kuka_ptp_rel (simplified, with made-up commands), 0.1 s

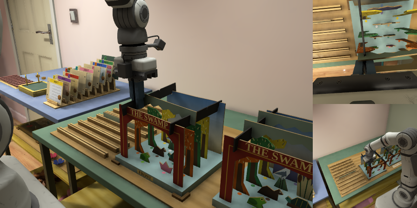R joints -13 14 124 -4 42 14, 457 83 172, 1 -4 -100, 3 -100 4, 6. Torso joints 475. Base. Camera 21 -421 411, 67 66 -34, 70 -71 -1

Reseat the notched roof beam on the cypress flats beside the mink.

PTP_REL {A1 0.02, A2 -0.17, A3 0.18, A4 0.00, A5 -0.01, A6 -0.02}
GRIP(6.7)
